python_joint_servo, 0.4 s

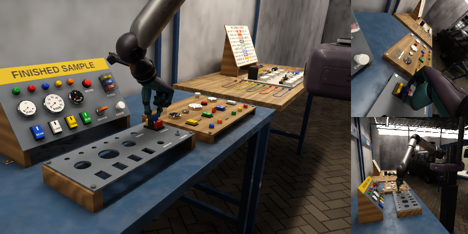R joints -8 66 17 81 121 -65 -32, 564 57 59, 0 0 -100, 0 -100 0, 14, tips 16 27 124, 15 65 125, 7 45 63, -10 43 56, -22 42 50. Torso joints 866. Base. Camera 58 682 335, 53 -78 -33, -82 -57 4
arm.servo_j([-0.139, 1.157, 0.296, 1.406, 2.118, -1.134, -0.558])
arm.gripper.move(0.014)
arm.move_thumb(0.016, 0.027, 0.124)
arm.move_index(0.015, 0.065, 0.125)
arm.move_middle(0.007, 0.045, 0.063)
arm.move_ring(-0.010, 0.043, 0.056)
arm.move_little(-0.022, 0.042, 0.050)
torso.move(0.866)
base.move(0.000, 0.000, 0.000)

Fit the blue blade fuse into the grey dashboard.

arm.servo_j([-0.143, 1.177, 0.290, 1.397, 2.113, -1.123, -0.538])
arm.gripper.move(0.000)
arm.move_thumb(0.017, 0.040, 0.120)
arm.move_index(0.017, 0.052, 0.121)
arm.move_ring(-0.011, 0.043, 0.056)
arm.move_little(-0.022, 0.042, 0.051)
